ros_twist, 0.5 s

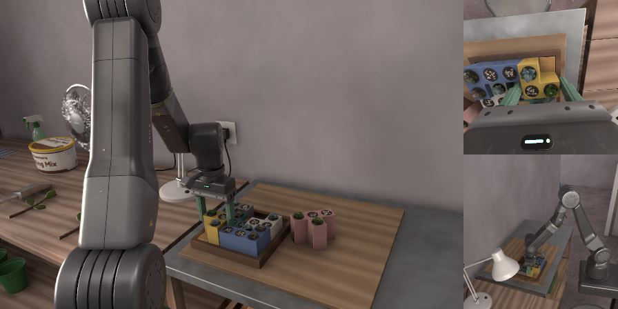R 488 71 75, -1 1 -100, 14 99 0, 76. Camera -231 -343 567, 84 41 -36, 41 -91 -9

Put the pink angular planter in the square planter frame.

twist: {linear: {x: 0.001, y: -0.003, z: 0.060}, angular: {x: 0.00, y: 0.00, z: 0.00}}
gripper: {position: 0.076}
